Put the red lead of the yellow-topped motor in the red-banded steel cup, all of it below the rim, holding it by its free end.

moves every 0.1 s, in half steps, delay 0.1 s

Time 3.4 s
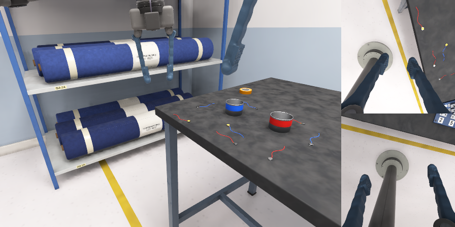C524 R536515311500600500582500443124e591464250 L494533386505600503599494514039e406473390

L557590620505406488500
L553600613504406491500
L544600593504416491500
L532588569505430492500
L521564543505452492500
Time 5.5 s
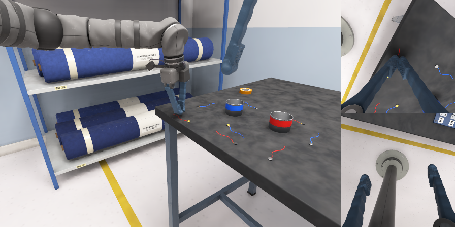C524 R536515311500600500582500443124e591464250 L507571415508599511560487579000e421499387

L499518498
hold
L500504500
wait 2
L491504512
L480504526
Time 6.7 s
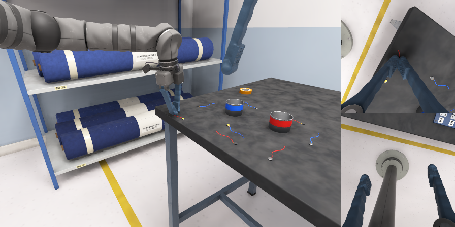C524 R536515311500600500582500442124e591464250 L502574422509599511560486579000e418500387

L449506575501498502500
L448504577
L452506575
L460504566
L470504551
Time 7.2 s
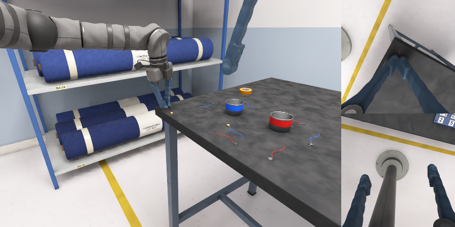C524 R536515311500600500582500443124e591464250 L492574437509599510559487579000e416500388

L479494531
L487484517501504502531
L487478513497520507500
L485476514490538511538
L478484518486554515500
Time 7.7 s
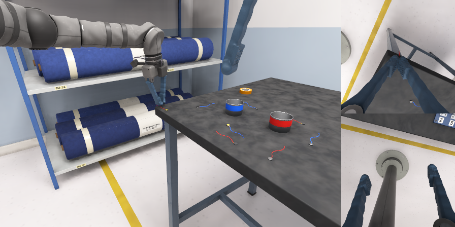C524 R536515311500600500582500443124e591464250 L489572443508599510561487578001e416498388

L475492520484558516500
L479498515488544514500
hold
L496500505498510504500
hold
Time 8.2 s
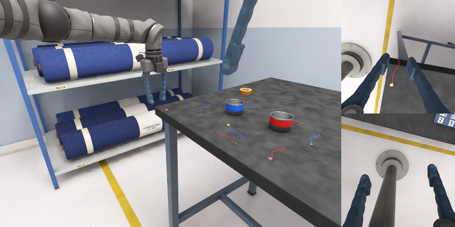C524 R536515311500600500582500442124e591464250 L485571446500600500583500556038e426494387

hold
L500500500
L500502500
L501514502
L502528503
L504534502
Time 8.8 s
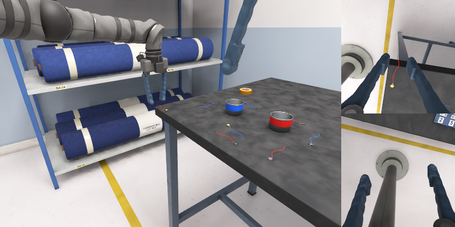C524 R536515311500600500582500442124e591464250 L485572446500600500584500555038e428495386

L501532502500500500482
L500522500
L500514500
hold
hold
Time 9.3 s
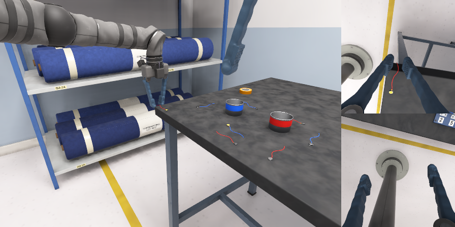C524 R536515311500600500582500442124e591464250 L485576446500600500584500555020e430497385

hold
L500500500500500500480
hold
hold
hold
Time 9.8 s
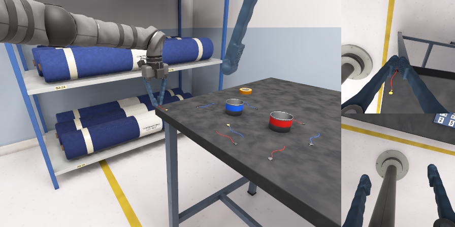C524 R536515311500600500582500442124e591464250 L485576446500600500584500555000e430498385

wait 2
L500496500
L502484499
L504470495
L510452485
L516440472
L524440458
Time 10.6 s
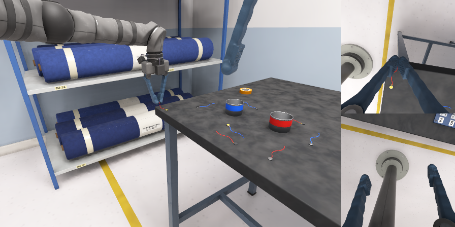C524 R536515311500600500582500442124e591464250 L486572445500600500584500555000e428495386

L529444448
L529460448
L526472457
L516486472
hold
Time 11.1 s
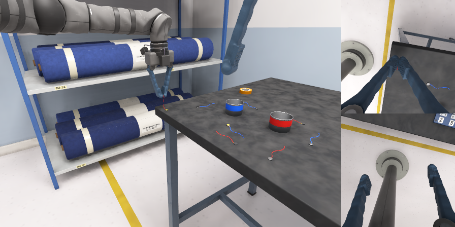C524 R536515311500600500582500442124e591464250 L491563436500600500584500555000e423490388

hold
hold
hold
hold
hold
hold
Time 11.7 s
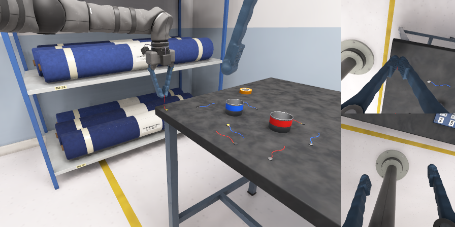C524 R536515311500600500582500442124e591464250 L492562435500600500584500555000e423490388

L504488495e494502501
L509474488501500497500
L517452478503500493500
L525434471505500492500
L541418464506500490500
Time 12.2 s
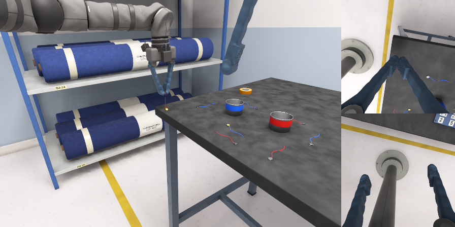C524 R536515311500600500582500443124e591464250 L494557433502600501584497555000e421488389

L559408454506500487500
L577414450505500485500
L592424448507500484500
L607442446507500484500
L618458444507500484500
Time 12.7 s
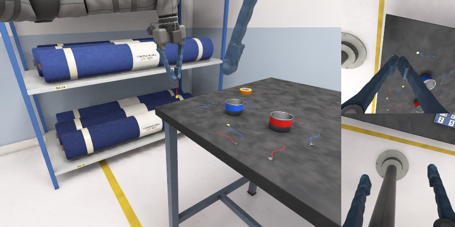C524 R536515311500600500582500442124e591464250 L506542424511599505583488555000e421483389

L623472441507500484500
L628482441507500484500e579510476
L630490441507500484500
L632496440507500484500
L632498440507500484500
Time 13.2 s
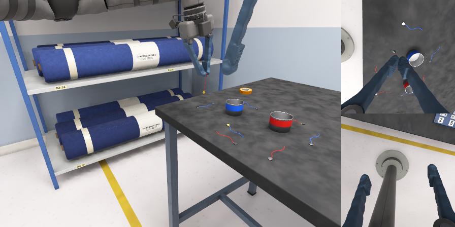C524 R536515311500600500582500442124e591464250 L533537412521597510581477554000e439483383

L632500440509500483500
L630502441509500483500
L630504441509500483500
L630506441510500485500
L630506441508500486500
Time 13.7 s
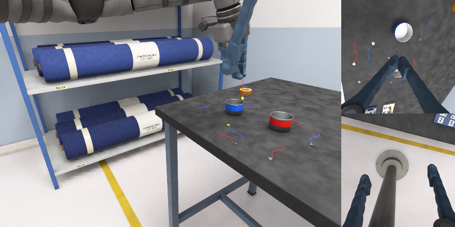C524 R536515311500600500582500442124e591464250 L556537402530594515578467552000e453484376

L620508447508500486500
L605506454506500487500
L581506464507500489500
L561502473
L536502483503500493500
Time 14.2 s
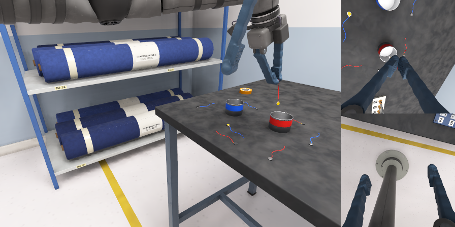C524 R536515311500600500582500442124e591464250 L577539392537591518576459551000e470485362

hold
L506500499
hold
hold
hold
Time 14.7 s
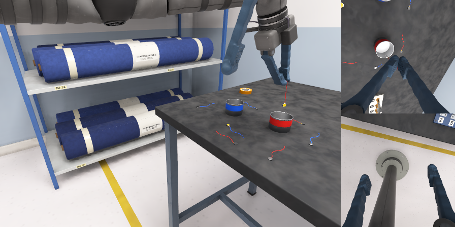C524 R536515311500600500582500443124e591464250 L580539390539590519575457550000e473485359

hold
hold
hold
hold
hold
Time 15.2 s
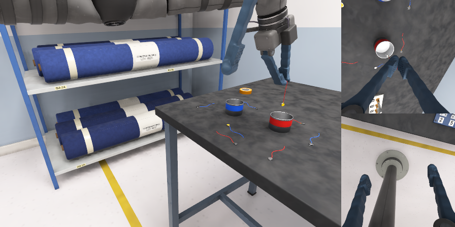C524 R536515311500600500582500443124e591464250 L580539390539590519575457550000e473485359

hold
hold
hold
hold
hold
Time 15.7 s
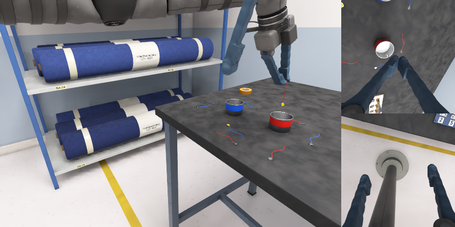C524 R536515311500600500582500442124e591464250 L580539390539590519575457550000e473485359

hold
hold
hold
hold
hold
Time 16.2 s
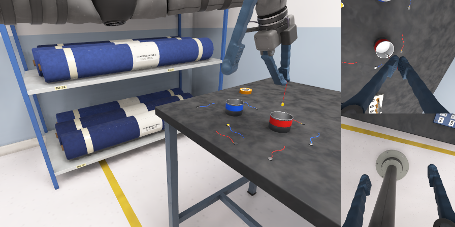C524 R536515311500600500582500442124e591464250 L580539391539590519575457550000e473485359

hold
L504514500502500499500
L508532502502500496500e502528496
L508554502
L507570500
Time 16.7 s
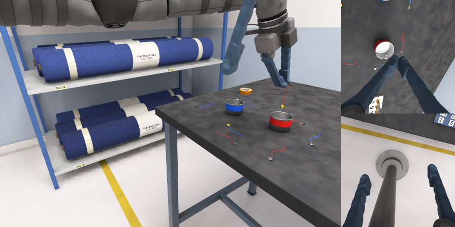C524 R536515311500600500582500442124e591464250 L581542391540589520574456550000e473488359

L505580497
L508582490
L515580486
L519572484
L518562483
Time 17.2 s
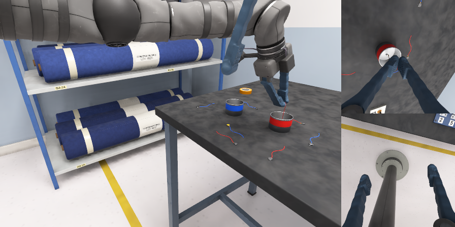C524 R536515311500600500582500443124e591464250 L583556389541589520574455550000e475495356

L512552488
L506540494
L503530498
L502518499
hold
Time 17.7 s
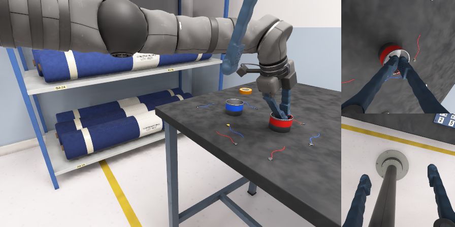C524 R536515311500600500582500443124e591464250 L585565388541589520574455550000e478499350

hold
hold
hold
hold
hold
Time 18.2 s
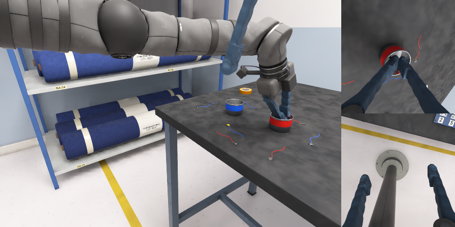C524 R536515311500600500582500442124e591464250 L585566388541589520574455550000e478500350

hold
hold
L497500499500500500510
L497498499500500500508
L497490499
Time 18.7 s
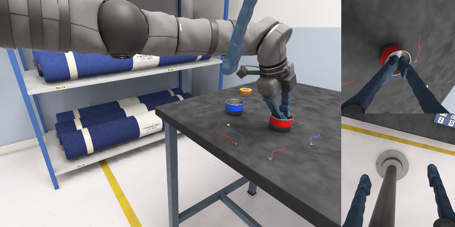C524 R536515311500600500582500442124e591464250 L585566387541589520574455550000e478500350

L501474502500500500525
L503450501
L503426501500500500540
L503406501500500500540
L502392499500502500526
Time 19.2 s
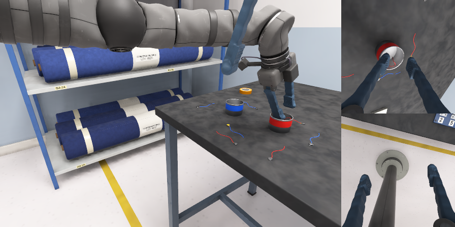C524 R536515311500600500582500442124e591464250 L585556388541589520574455550053e477495353

L500396500
L500410500
L500440500
hold
hold
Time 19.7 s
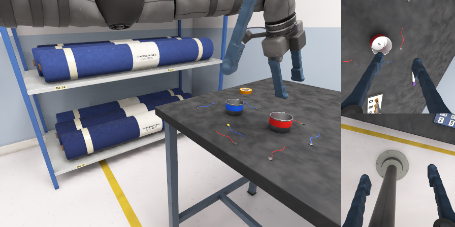C524 R536515311500600500582500442124e591464250 L585541388541589520574455549064e477487355

hold
hold
hold
hold
hold
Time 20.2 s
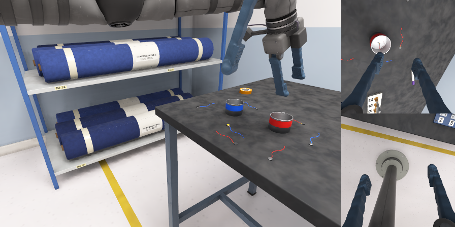C524 R536515311500600500582500442124e591464250 L585540388541589520574455549064e477486354

hold
hold
hold
hold
hold
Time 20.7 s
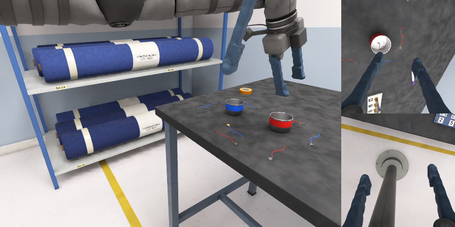C524 R536515311500600500582500443124e591464250 L585540388541589520574455549064e477486354

hold
hold
hold
hold
hold
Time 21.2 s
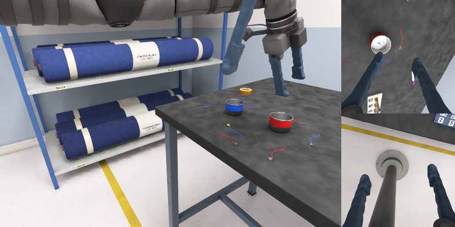C524 R536515311500600500582500443124e591464250 L585540388541589520574455549064e477486354

hold
hold
hold
hold
hold
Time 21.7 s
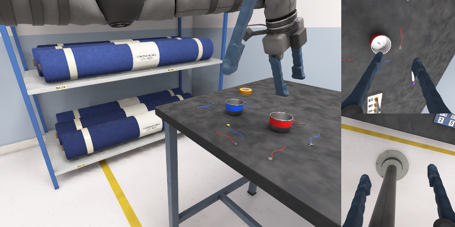C524 R536515311500600500582500443124e591464250 L585540388541589520574455549064e477486354

done
